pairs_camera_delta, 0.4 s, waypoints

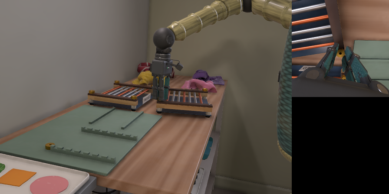R 61 -8 1221, -5 97 24, -56 17 -81, 22. Base. Camera 366, 5 -97 -24

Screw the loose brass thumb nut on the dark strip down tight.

position x=+0 y=-1 z=+0 rotation rx=-2.1 ry=+45.9 rz=+11.1 grip=-8 | base forward=+0 left=+0 turn_left=+0.0
